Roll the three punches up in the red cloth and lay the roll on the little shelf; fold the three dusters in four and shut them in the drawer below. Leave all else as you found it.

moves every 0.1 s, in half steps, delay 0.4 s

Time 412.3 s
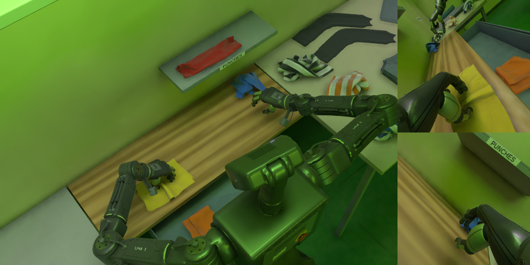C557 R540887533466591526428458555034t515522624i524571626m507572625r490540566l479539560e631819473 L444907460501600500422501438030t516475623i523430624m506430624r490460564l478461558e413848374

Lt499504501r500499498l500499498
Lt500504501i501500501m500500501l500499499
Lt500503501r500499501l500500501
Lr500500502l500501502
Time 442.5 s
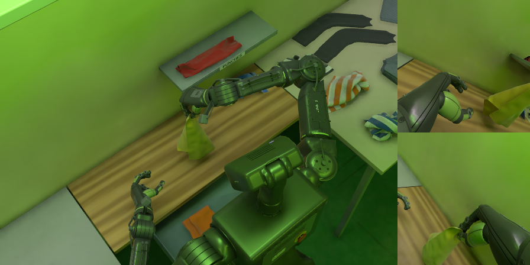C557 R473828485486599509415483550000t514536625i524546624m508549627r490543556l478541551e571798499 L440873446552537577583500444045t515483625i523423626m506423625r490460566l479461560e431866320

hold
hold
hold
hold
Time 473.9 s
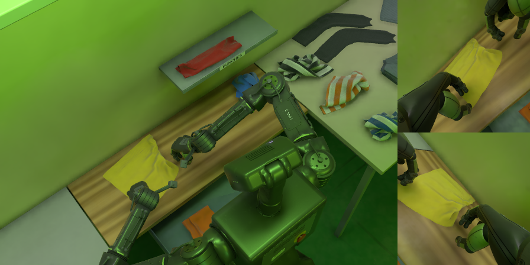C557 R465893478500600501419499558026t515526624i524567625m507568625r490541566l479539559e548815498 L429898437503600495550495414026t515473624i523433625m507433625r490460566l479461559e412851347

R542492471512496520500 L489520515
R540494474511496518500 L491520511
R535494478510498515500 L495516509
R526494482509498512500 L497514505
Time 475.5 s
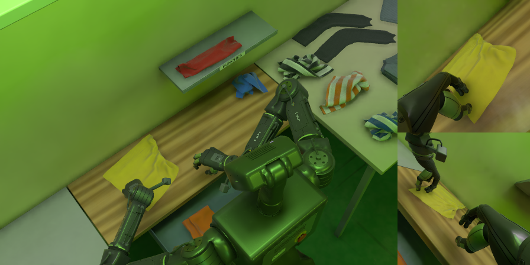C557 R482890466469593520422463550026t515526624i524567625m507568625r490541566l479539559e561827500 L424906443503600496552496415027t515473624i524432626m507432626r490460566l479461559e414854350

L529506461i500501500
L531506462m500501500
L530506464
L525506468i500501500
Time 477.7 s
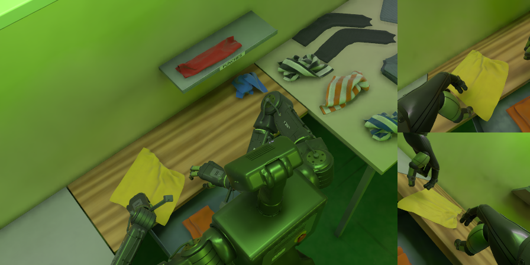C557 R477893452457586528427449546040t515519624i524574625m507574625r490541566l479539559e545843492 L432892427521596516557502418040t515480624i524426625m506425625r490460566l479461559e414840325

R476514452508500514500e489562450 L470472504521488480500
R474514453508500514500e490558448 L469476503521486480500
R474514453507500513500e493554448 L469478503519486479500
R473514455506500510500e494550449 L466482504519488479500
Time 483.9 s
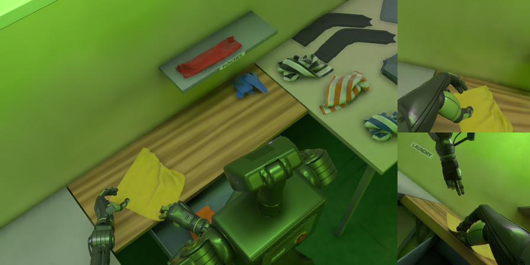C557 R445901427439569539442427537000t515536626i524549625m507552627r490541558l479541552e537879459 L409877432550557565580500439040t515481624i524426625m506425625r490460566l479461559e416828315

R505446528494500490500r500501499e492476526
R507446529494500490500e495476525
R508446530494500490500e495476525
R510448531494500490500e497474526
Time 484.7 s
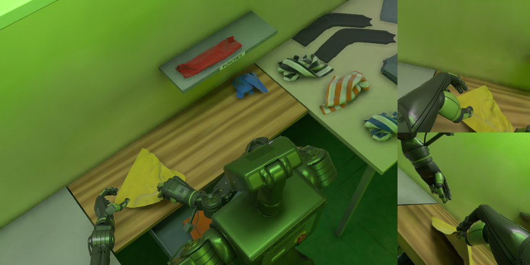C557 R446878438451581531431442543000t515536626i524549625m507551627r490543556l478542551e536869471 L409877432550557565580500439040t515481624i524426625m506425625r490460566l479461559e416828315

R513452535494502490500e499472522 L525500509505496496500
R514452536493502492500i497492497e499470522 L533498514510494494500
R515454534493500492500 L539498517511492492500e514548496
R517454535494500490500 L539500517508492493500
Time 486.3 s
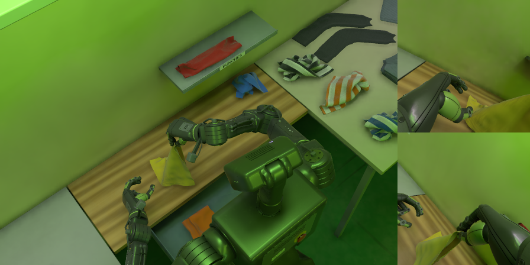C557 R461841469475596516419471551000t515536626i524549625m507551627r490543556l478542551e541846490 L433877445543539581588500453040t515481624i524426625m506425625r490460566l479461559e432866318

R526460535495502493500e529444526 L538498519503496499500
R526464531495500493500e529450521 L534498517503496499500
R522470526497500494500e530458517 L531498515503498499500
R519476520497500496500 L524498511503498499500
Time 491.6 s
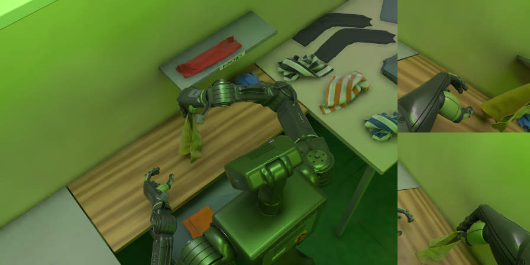C557 R471826484485598509417483552000t515536626i524549625m507551627r490543556l478542551e552828498 L447878453539534586591500459040t515481624i524426625m506425625r490460566l479461559e447882328

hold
R503498499492502502500
R504496500484502507500
R506496501478502511500
R508494502474502513500
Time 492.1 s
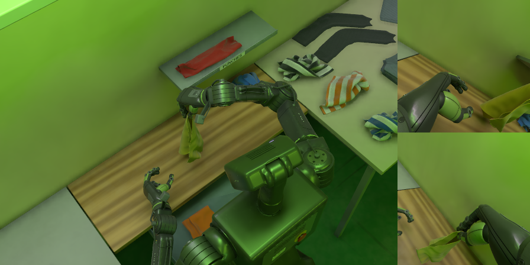C557 R471826484485598509417483552000t515536626i524549625m507551627r490543556l478542551e552828498 L447878453539534586591500459040t515481624i524426625m506425625r490460566l479461559e447882328

R508496502472504514500
R508496502472504514500
R508496502473502515500
R506496501472502517500
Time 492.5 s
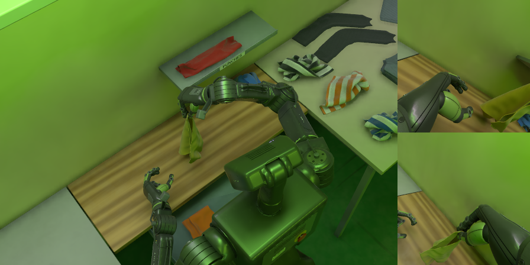C557 R472826483480598497418485556000t515536626i524549625m507551627r490543556l478542551e554832498 L447878453539534586591500459040t515481624i524426625m506425625r490460566l479461559e447882328

R506498501471504516500
R506498501472504514500
R508498502472502514500
R507498499472502514500
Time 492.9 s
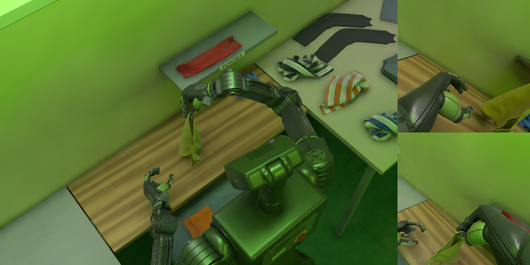C557 R473825483469593478421488560000t515536626i524549625m507551627r490543556l478542551e559838497 L447878453539534586591500458040t515481624i524426625m506425625r490460566l479461559e447882328

R507498499472504514500
R506498501472504514500
R506498501474502513500
R505498498480502512500
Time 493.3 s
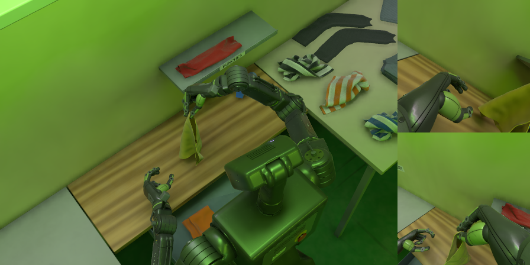C557 R473824483459582460423493564000t514536626i524549625m507551627r490543556l478542551e563845495 L447878453539534586591500458040t515481624i524426625m506425625r490460566l479461559e447882328

R504498497483502509500
R503498499487502507500
hold
hold
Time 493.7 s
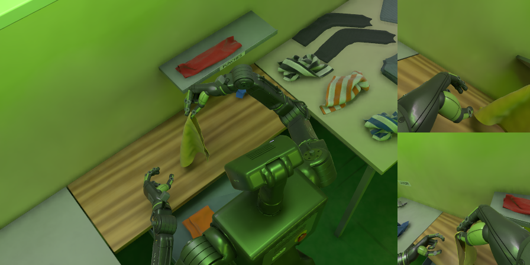C557 R474824483451568446425498566000t514536626i524549625m507551627r490543556l478542551e566851493 L447878453539534586591500458040t515481624i524426625m506425625r490460566l479461559e447882328

hold
hold
hold
hold
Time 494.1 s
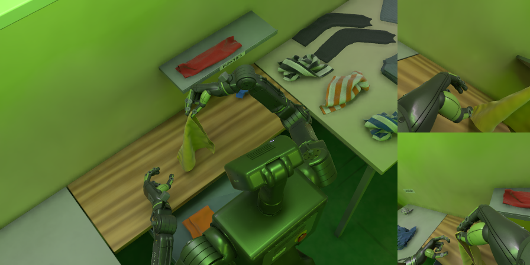C557 R474824483448562442426500567000t514536626i524549625m507551627r490543556l478542551e567853492 L447878453539534586591500459040t515481624i524426625m506425625r490460566l479461559e447882328

hold
hold
hold
R502498497
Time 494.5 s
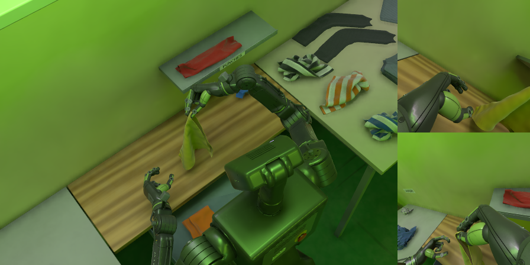C557 R474824483448562442426500567000t514536626i524549625m507551627r490543556l478542551e567853492 L447878453539534586591500459040t515481624i524426625m506425625r490460566l479461559e447882328

hold
hold
R501498498
hold
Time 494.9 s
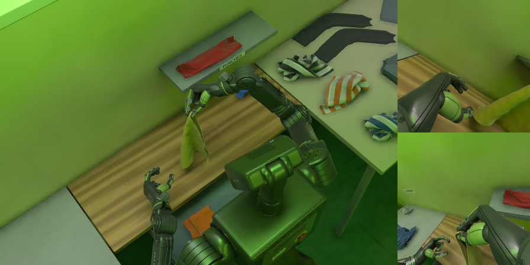C557 R474824483448562442426500567000t514536626i524549625m507551627r490543556l478542551e567853492 L447878453539534586591500459040t515481624i524426625m506425625r490460566l479461559e447882328

hold
hold
hold
hold
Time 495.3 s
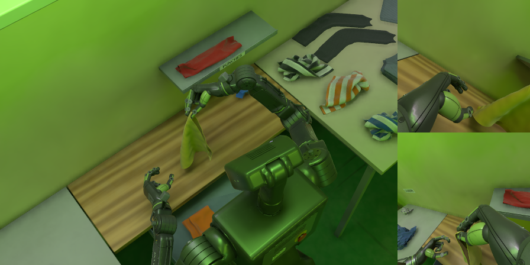C557 R474824483448562442426500567000t514536626i524549625m507551627r490543556l478542551e567853492 L447878453539534586591500459040t515481624i524426625m506425625r490460566l479461559e447882328

hold
hold
hold
hold
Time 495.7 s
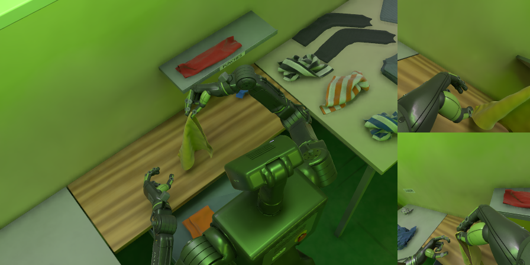C557 R474824483448562442426500567000t514536626i524549625m507551627r490543556l478542551e567853492 L447878453539534586591500459040t515481624i524426625m506425625r490460566l479461559e447882328

hold
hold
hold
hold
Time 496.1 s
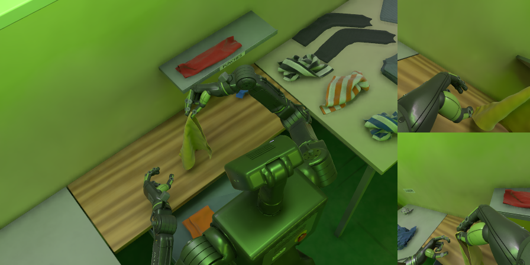C557 R474824483448562442426500567000t514536626i524549625m507551627r490543556l478542551e567853492 L447878453539534586591500459040t515481624i524426625m506425625r490460566l479461559e447882328

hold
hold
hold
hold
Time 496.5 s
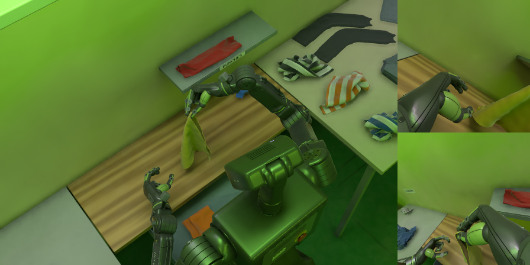C557 R474824483448562442426500567000t514536626i524549625m507551627r490543556l478542551e567853492 L447878453539534586591500459040t515481624i524426625m506425625r490460566l479461559e447882328

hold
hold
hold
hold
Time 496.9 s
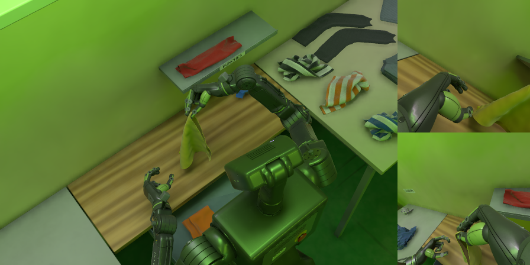C557 R474824483448562442426500567000t514536626i524549625m507551627r490543556l478542551e567853492 L447878453539534586591500459040t515481624i524426625m506425625r490460566l479461559e447882328

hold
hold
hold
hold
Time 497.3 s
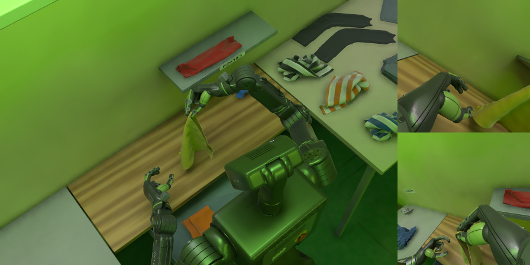C557 R474824483448562442426500567000t514536626i524549625m507551627r490543556l478542551e567853492 L447878453539534586591500459040t515481624i524426625m506425625r490460566l479461559e447882328

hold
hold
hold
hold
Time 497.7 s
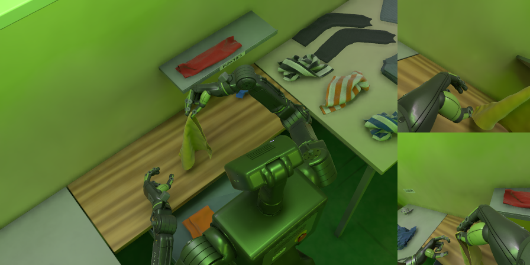C557 R474824483448562442426500567000t514536626i524549625m507551627r490543556l478542551e567853492 L447878453539534586591500459040t515481624i524426625m506425625r490460566l479461559e447882328

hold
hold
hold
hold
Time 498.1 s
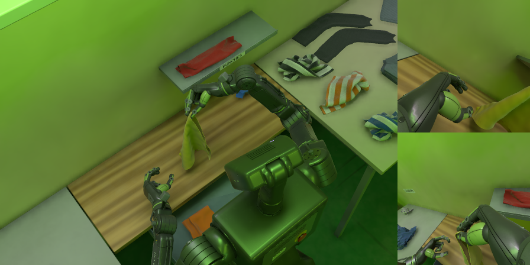C557 R474824483448562442426500567000t514536626i524549625m507551627r490543556l478542551e567853492 L447878453539534586591500459040t515481624i524426625m506425625r490460566l479461559e447882328

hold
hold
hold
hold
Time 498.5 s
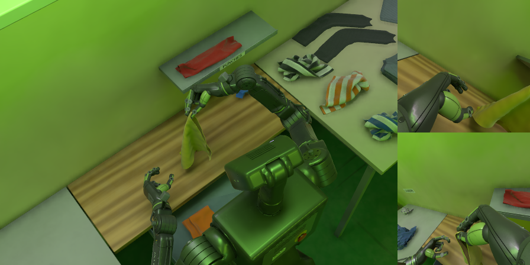C557 R474824483448562442426500567000t514536626i524549625m507551627r490543556l478542551e567853492 L447878453539534586591500459040t515481624i524426625m506425625r490460566l479461559e447882328

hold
R499498497500504500500 L505490496500496500500
R496498495500508500500 L508482493503494499500
R494498494500514500500 L514476492503492499500
R495496493500516500500 L515472490503490499500
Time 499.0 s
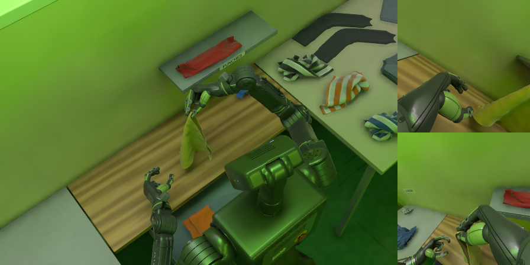C557 R474824483448562442426500567000t514536626i524549625m507551627r490543556l478542551e567853492 L447878453539534586591500459040t515481624i524426625m506425625r490460566l479461559e447882328

R494498494500518500500 L517470491504490497500
R492498493501518498500 L516470493505490498500
R492498493501518498500 L516472495505488498500
R492498493501516498500 L515472497504488497500e529522521
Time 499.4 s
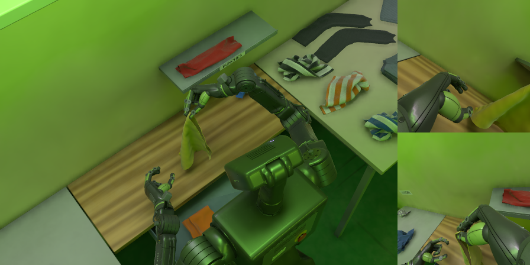C557 R473824482444562446431501572000t514536626i524549625m507551627r490543556l478542551e566853492 L449874452535533588593501463040t515481624i524426625m506425625r490460566l479461559e452885329

R492498493500516500500 L513470501503490499500e524520527
R491496492500518500500 L512468502504490500500e525518528
R492496493501518498500t503521493 L512470502504490500500e531516531
R492498493503516499500 L512470502503490499500
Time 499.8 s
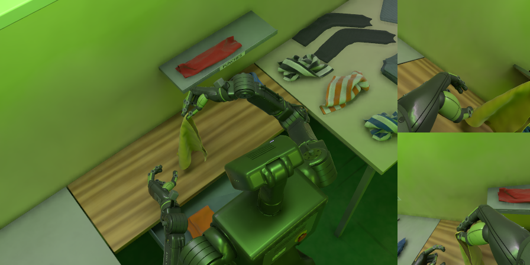C557 R471824482437563454441501581000t514536626i524549625m507551627r490543556l478542551e564853492 L452868451528529591596500471040t515481624i524426625m506425625r490460566l479461559e459889332

R492498493503516499500 L513470505503490499500
R492498493500518500500 L512470507504490500500
R492498493500518500500 L512472507504490500500
R491498492501518498500 L514472508503490499500e513506542
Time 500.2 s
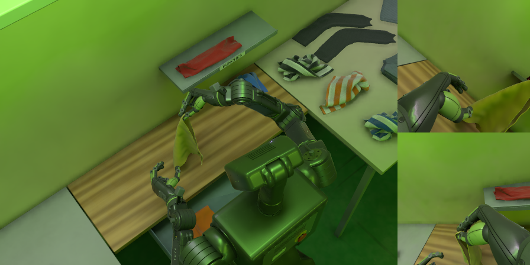C557 R469824481433563462452501588000t514536626i524549625m507551627r490543556l478542551e560852492 L454862452521527594598501478040t515481624i524426625m506425625r490460566l479461559e465893339

R491496492501518498500 L514470508503490499500e494502543
R491496492501518498500 L514470508503490499500e489500544
R491498492501516498500 L515470506503490499500e488500546
R492498493500516500500 L516470504503490499500e487498548
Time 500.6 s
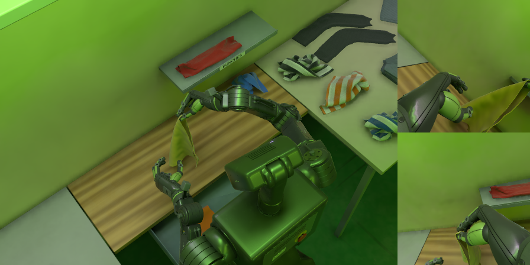C557 R466824481428564471464501593000t513536626i524549625m507551627r490543556l478542551e555851492 L456856454514525596599501486040t515481624i524426625m506425625r490460566l479461559e471895348

R492498493500516500500 L515472506503492499500e492498543
R494496494502514501500 L512476507502492501500e498496540
R494498494501510498500 L510482506502494501500e496496532
R496498495501508498500 L510486503502496501500e492496523
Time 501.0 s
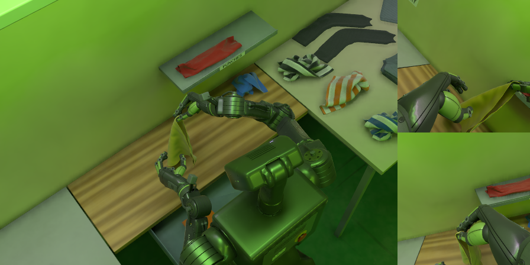C557 R464824480426564481476501597000t513537626i524549625m507551627r490543556l478542551e550849491 L459850455506523597600500494040t515481624i524426625m506425625r490460566l479461559e469895358

Le495498513
hold
hold
hold
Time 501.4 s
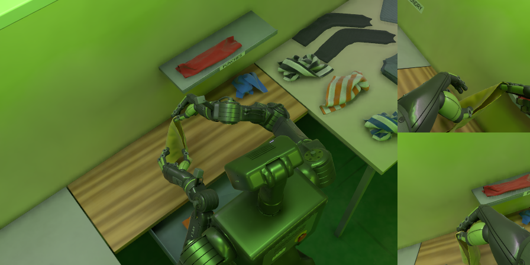C557 R463824480425565488485501599000t513537626i524549625m507551627r490543556l478542551e546848491 L461845457501521598600500499040t515481624i524426625m506425625r490460566l479461559e468894365

hold
hold
L499500497
hold
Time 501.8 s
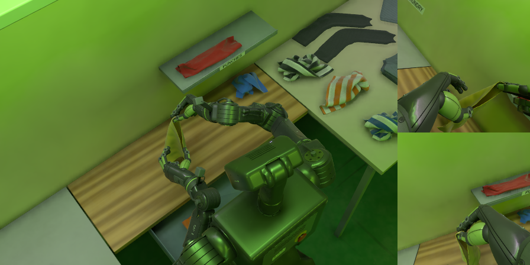C557 R462824479425565489486500599000t513537626i524549625m507551627r490543556l478542551e545847491 L461845457500521598600501499040t515481624i524426625m506425625r490460566l479461559e468894365

R502498497
hold
hold
hold
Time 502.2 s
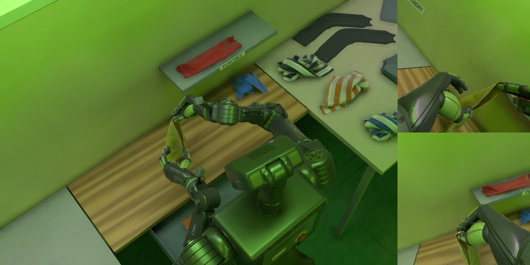C557 R462824480425565489486500599000t513537626i524549625m507551627r490543556l478542551e545847491 L461845457501521598600501499040t515481624i524426625m506425625r490460566l479461559e467894365

hold
hold
hold
R501498498
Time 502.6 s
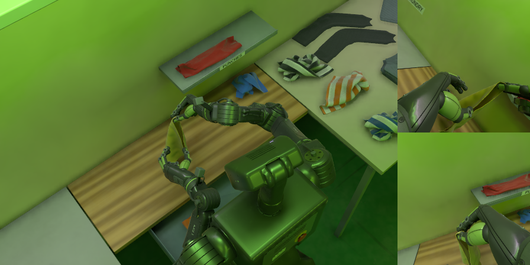C557 R462824479425565489486500599000t513537626i524549625m507551627r490543556l478542551e545847491 L461845457501521598600501499040t515481624i524426625m506425625r490460566l479461559e467894365

hold
hold
hold
hold
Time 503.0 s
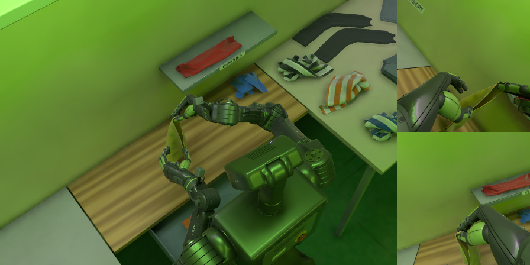C557 R462824479425565489486500599000t513537626i524549625m507551627r490543556l478542551e545848491 L461845457501521598600501499040t515481624i524426625m506425625r490460566l479461559e467894365

hold
hold
hold
hold
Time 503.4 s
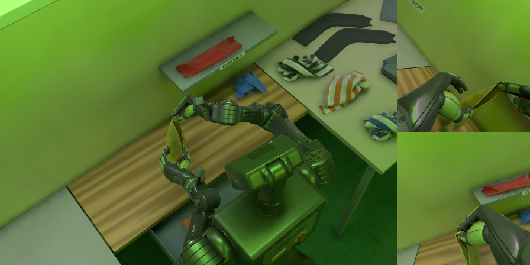C557 R462824479425565489486500599000t513537626i524549625m507551627r490543556l478542551e545848491 L461845457501521598600501499040t515481624i524426625m506425625r490460566l479461559e467894365

hold
hold
hold
hold
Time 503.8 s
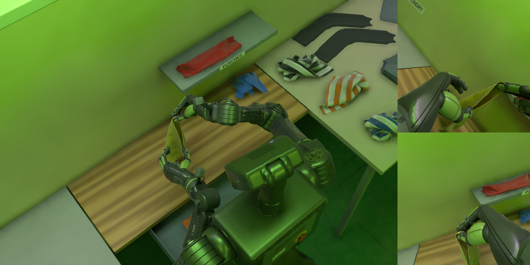C557 R462824479425565489486500599000t513537626i524549625m507551627r490543556l478542551e545848491 L461845457501521598600501499040t515481624i524426625m506425625r490460566l479461559e467894365

hold
L501492503e490496513
L502486508e483492527
L505482516e474486538
